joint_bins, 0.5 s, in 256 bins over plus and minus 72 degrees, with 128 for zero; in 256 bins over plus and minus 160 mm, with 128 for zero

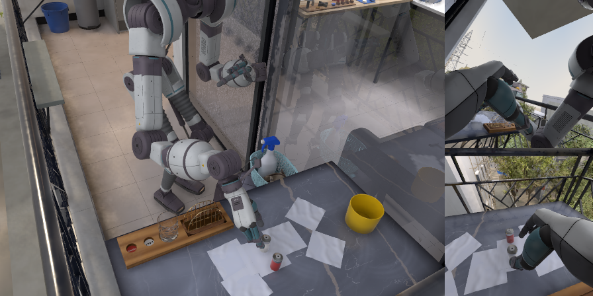R joints 46 24 10 97 10 -73 59, 815 -498 810, 42 28 -86, 55 -84 0, 39, tips 22 17 153, 22 99 155, 8 54 93. L joints 12 13 -11 137 106 -59 -25, 347 -58 1003, -31 -94 -16, -59 32 -75, 119, tips 21 14 152, 30 -130 154, 6 -130 154. Torso joints 419. Base. Camera 1095 -1163 1767, -42 63 -65, 80 59 5

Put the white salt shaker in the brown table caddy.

128 125 126 123 125 134 129 25 128 139 128 129 114 128 128 128 128 128 128 128 128 128 128 128 255 128 128 128 128 128 128 128 128 128 128 128 128 128
